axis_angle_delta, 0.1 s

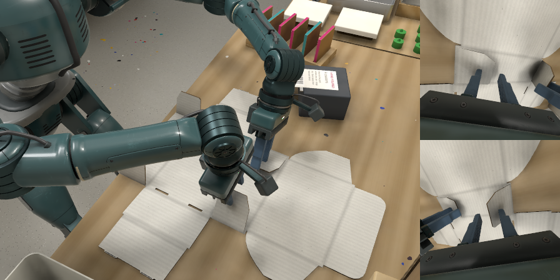R 583 -69 62, 0 27 -96, 1 -96 -27, 36. L 585 55 28, 1 -36 -93, 0 -93 36, 35. Base. Camera 776 -486 660, -35 61 -71, 87 50 0

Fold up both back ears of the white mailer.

right position: 0.1 1.5 -2.0; rotation: 0.99 0.12 -0.06 4.7; gripper: 3.6
left position: 0.0 -0.1 -1.4; rotation: -0.70 0.58 -0.42 0.4; gripper: 3.6
base: 0.0 0.0 0.0
